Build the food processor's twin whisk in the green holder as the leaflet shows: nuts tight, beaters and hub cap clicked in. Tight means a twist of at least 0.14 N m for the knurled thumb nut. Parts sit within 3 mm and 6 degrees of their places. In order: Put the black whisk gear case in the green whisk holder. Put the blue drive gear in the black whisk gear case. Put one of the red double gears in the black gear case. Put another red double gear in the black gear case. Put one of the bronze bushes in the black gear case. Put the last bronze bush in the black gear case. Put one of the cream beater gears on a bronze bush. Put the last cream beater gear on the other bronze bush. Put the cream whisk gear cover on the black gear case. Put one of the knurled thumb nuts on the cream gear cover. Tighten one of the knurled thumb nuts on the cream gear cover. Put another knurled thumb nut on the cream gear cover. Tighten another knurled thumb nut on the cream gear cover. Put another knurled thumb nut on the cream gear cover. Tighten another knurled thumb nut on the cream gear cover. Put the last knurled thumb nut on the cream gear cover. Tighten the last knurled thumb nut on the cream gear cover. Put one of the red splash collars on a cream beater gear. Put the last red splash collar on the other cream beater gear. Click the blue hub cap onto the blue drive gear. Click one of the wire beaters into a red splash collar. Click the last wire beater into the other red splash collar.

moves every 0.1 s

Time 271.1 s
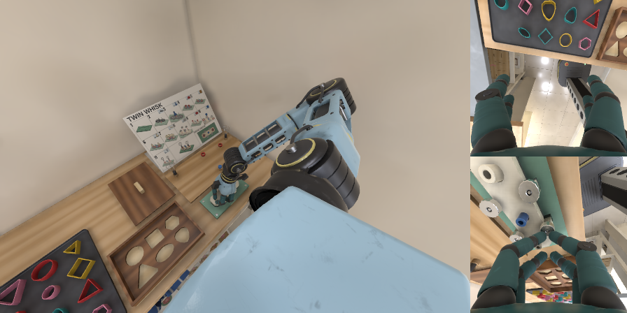C550 R488654325473595487546501411002t518490631i519508631m481510631r481490631e565558346 L396599196500600500556500583112t519566631i519434631m481434631r481566631e430557130 E444551

R503511503499510500500i500505503
R503511504499518500500
R503511505498529501500i500505503
R504511506498536501500
R505511506499538501500
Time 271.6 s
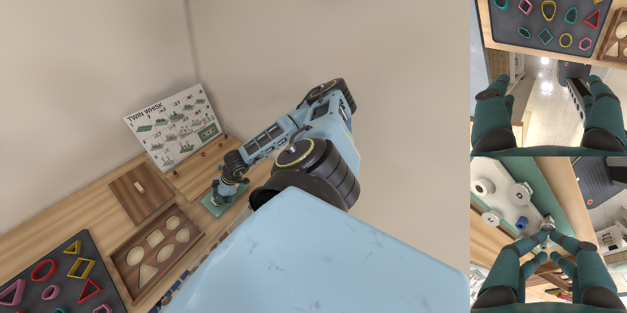C550 R488654326470595495520501402003t519491630i519510632m481510631r481490631e566558346 L396599196500600500556500583112t519566631i519434631m481434631r481566631e430557130 E444551

R506510505499535500500i500504502
R507509503498525500500t504498502
R508509501
Rt504495503
Ri500497498
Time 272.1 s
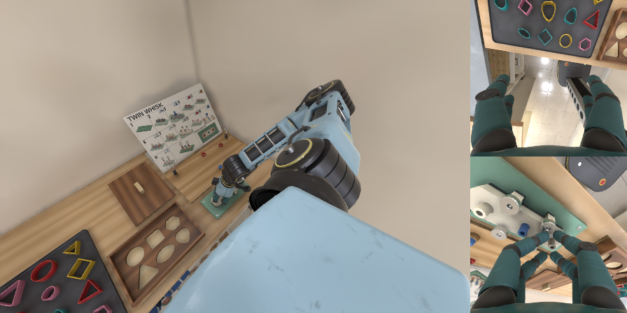C550 R488654327469595505489501401005t518494630i519514634m481510631r481490631e566559345 L396599196500600500556500583112t519566631i519434631m481434631r481566631e431558129 E444551

R508509499499502500500t504494503i500496497
Rt505493503
Ri500497498
Rt505492503
Rt505486503i500504499m500506500r500494500
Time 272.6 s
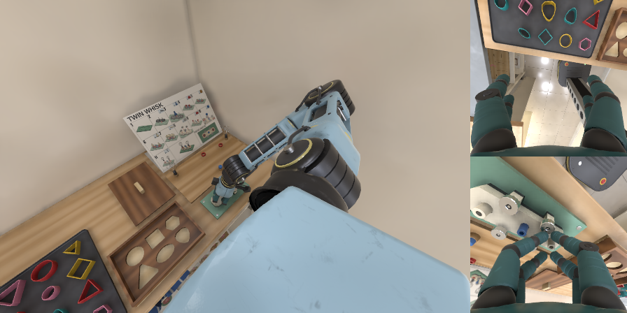C550 R488654327469595505488501401002t518492630i519511631m481510631r481490631e566559345 L396599196500600500556500583112t519566631i519434631m481434631r481566631e431558129 E444551

R509504500t505481503i500509499m500509500r500491500
R509498500t504479503i500508500
R509493502t504480502m500505500
R503488501t501492500
R500485500t497505499
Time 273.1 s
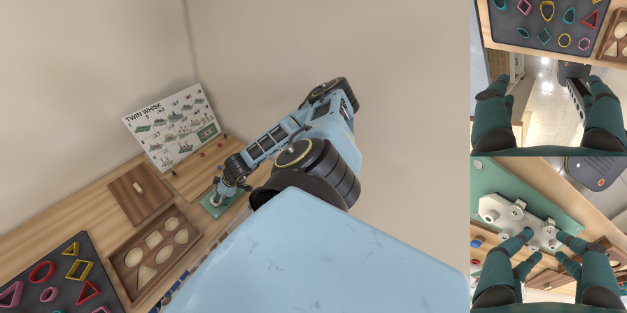C551 R488651326469595504487500401031t522471632i519519631m481519631r481482631e565557343 L396598195500600500556500583112t519566631i519434631m481434631r481566631e429558128 E444551

R499486498t497509499
R499490498t497508499
hold
hold
Rt500501500
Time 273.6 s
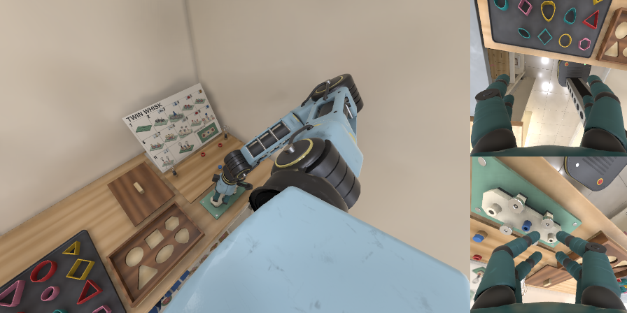C551 R489648326469595504487500401022t519480631i519519631m481519631r481481631e567555344 L396599195500600500556500583112t519566631i519434631m481434631r481566631e430558129 E444551

hold
Rr500499500
Rt500494502i500507502m500507502r500493502
Rt500478504i500522504m500522504r500478504
Rt500464501i500537502m500537502r500463502
Rt500464498i500539498m500539498r500461498
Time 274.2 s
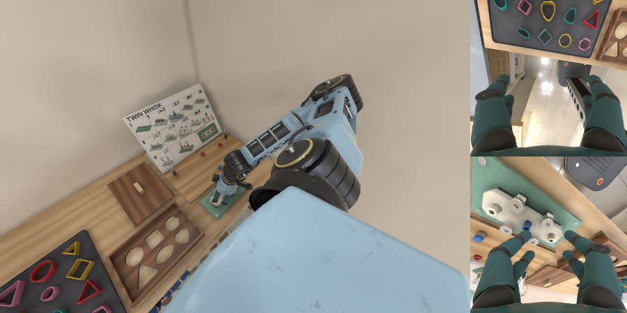C551 R489648326469595504487500401062t519459635i519538635m481538635r481462635e567555344 L396599195500600500556500583112t519566631i519434631m481434631r481566631e430557129 E444551

Rt500475496i500528496m500528496r500472496
Ri500515497
hold
hold
R497500508500503500500t500505500i500494500m500494500r500506500
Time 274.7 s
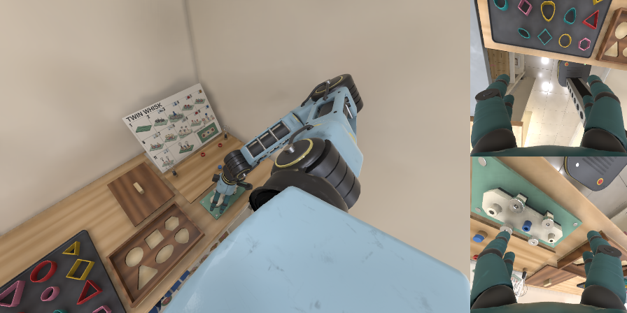C551 R489648326469595504487500401112t519435631i519566631m481565631r481435631e567555343 L396599195500600500556500583112t519566631i519434631m481434631r481566631e430558129 E444551

R492500518500506500500t500512500i500488500m500488500r500512500
R486501532500510500500t500512500i500489500m500488500r500512500
R481501542500513500500t500511500i500490500m500489500r500511500
R477502551500517500500t500511499i500489499m500489499r500511499
R475501556500519500500t500511494i500489498m500489496r500511495
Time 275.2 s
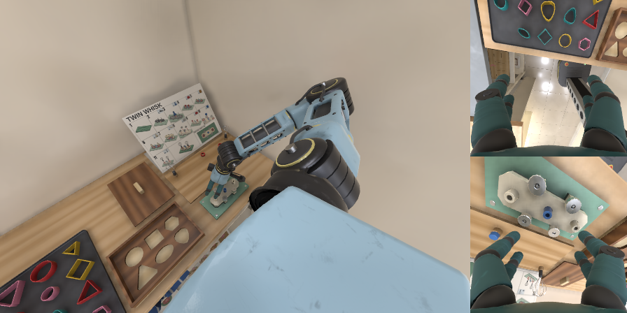C551 R482649340471595508472500404083t519452631i519551631m481549631r481451631e564558345 L396599195500600500556500583112t519566631i519434631m481434631r481566631e430558129 E444551

R474501559501520500500t500512487i500489491m500489489r500512488e478514508
R474501560501520501500t500516483i500485485m500483483r500517483e475514508
R473501561501520501500t500513486i500485483m500486484r500514485e473514508
R473501561501520501500t500510490i500488487m500489488r500511489e468514508
R474501560501520500500t500503497i500491491m500493493r500507493e465516507
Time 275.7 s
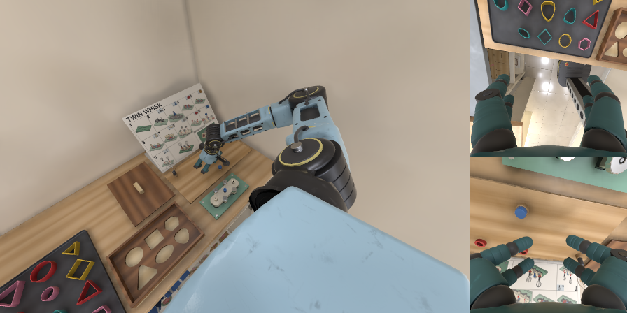C551 R471650364474595515448499415043t519472613i519531616m481530615r481471614e553564348 L396599195500600500556500583112t519566631i519434631m481434631r481566631e430558128 E444551

R474501560501520500500t500502497i500497496m500498497r500502497
R474502559501520500500t500501499i500498498m500498498r500502498
R475503557501520500500i500499499m500498499r500502499
R479511549502518500500t500505498i500493497m500493497r500507497
R484519539502516500500t500502499i500498499m500498499r500502499
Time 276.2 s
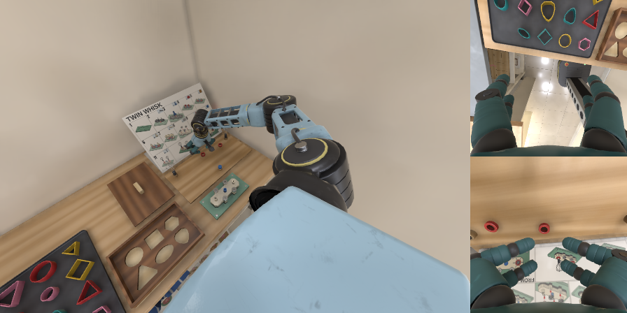C551 R459652392480595522423499436031t519476609i519524610m481523609r481477609e535571349 L396598195500600500556500583112t519566631i519434631m481434631r481566631e430558128 E444551

R491524523t500499500i500501500m500501500r500499500
R496522511r500497501
R500515503
hold
hold
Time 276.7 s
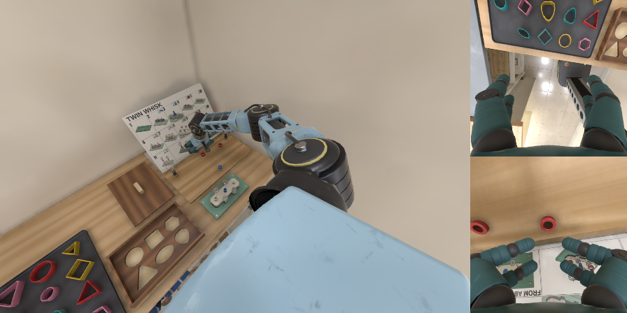C551 R457660398482595525418500443033t519476609i519524609m481524609r481476609e526576347 L396598195500600500556500583112t519566631i519434631m481434631r481566631e431558128 E444551

hold
hold
R501505499500501500500
R502511499
R502516499
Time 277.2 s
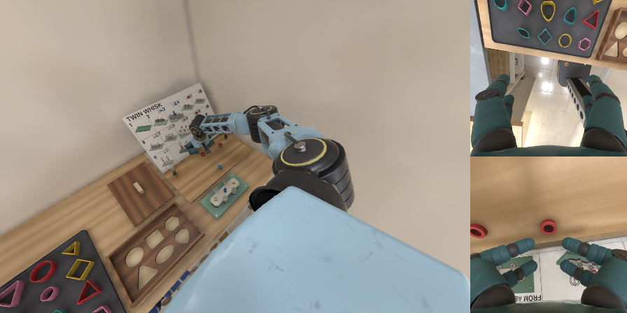C551 R457662398483595525418500443033t519475609i519524609m481524609r481476609e526577347 L396598195500600500556500583112t519566631i519434631m481434631r481566631e430558128 E444551

R501517499
R501515499
R501511499
R501506499
hold
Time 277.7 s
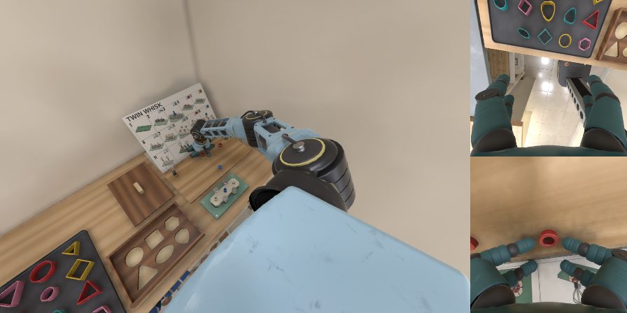C551 R457668398483595525418500443033t519475609i519524609m481524609r481476609e523580345 L396598195500600500556500583112t519566631i519434631m481434631r481566631e430558128 E444551

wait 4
R500499499
hold
hold
hold
R501499499t500505500i500495500m500495500r500505500
hold
Rt500505500i500495500m500495500r500505500
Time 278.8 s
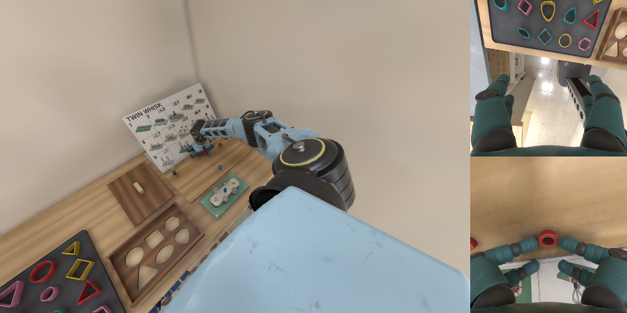C551 R457667398483595525418500443025t519480609i519521609m481520609r481480609e523580345 L396598195500600500556500583112t519566631i519434631m481434631r481566631e430558128 E444551

Rt500505500i500495500m500495500r500505500
Rt500505500i500495500m500495500r500505500
Rt500505500i500495500m500495500r500505500
Rt500499500i500500499m500495500r500505500
Rm500495500r500505500
